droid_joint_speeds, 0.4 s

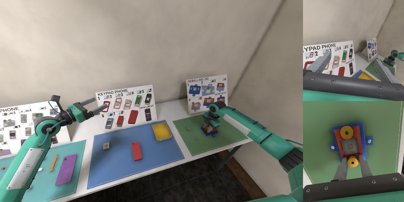R joints 36 56 -42 85 63 -87 -81, 580 -487 863, 0 -1 -100, -99 -15 0, 30. L joints 17 38 -9 121 -105 41 -12, 603 195 1167, 68 -73 -7, -72 -68 14, 110. Torso joints 722. Base. Camera 140 -13 1524, 77 -11 -63, -14 -99 0

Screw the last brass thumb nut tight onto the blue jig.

[-0.09, -0.06, 0.16, 0.00, -0.08, -0.07, 1.21, 0.84, 0.00, 0.00, 0.00, 0.00, 0.00, 0.00, 0.00, 0.00, 0.000, 0.000, 0.000, 0.000]
